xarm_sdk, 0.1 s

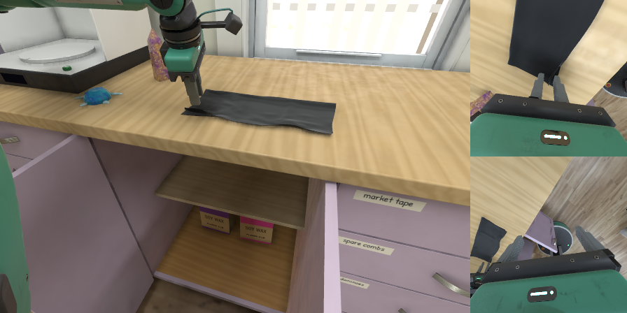R 642 -17 1156, 0 0 -100, 0 -100 0, 110. L 372 462 925, 16 23 -96, -54 -80 -28, 20. Camera 219 -20 1133, 36 71 -61, 88 -47 -2
right.set_servo_cartesian([642.0, -16.6, 1156.2, 179.9, 0.1, -0.1])
right.set_gripper_position(850)
left.set_servo_cartesian([372.2, 461.6, 925.4, -163.9, -0.2, -34.2])
left.set_gripper_position(158)

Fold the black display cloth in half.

right.set_servo_cartesian([642.5, -16.4, 1156.0, 180.0, 0.1, 0.0])
left.set_servo_cartesian([371.7, 464.9, 935.3, -165.8, -0.1, -25.2])
left.set_gripper_position(212)
